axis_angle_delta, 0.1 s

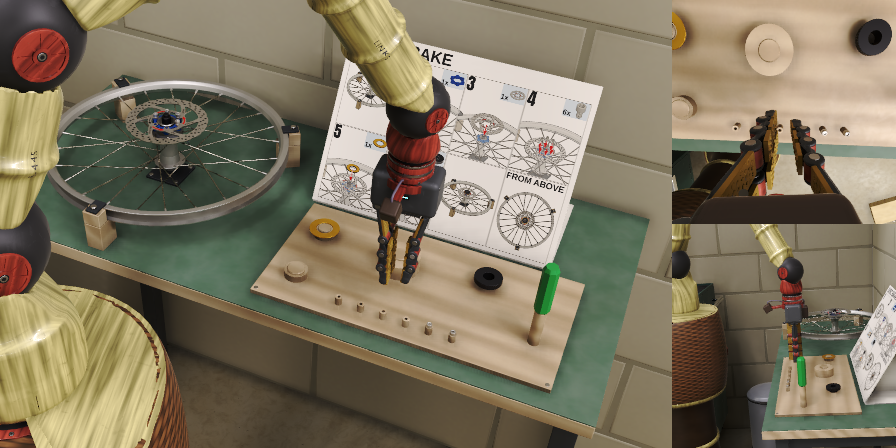R 384 -422 81, 1 1 -100, -23 -97 -1, 16. Base. Camera -620 -385 969, 78 4 -63, 9 -99 4

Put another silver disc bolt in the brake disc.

position: -3.0 -4.3 -1.0; rotation: -0.15 0.09 -0.98 3.8
base: 0.0 0.0 0.0
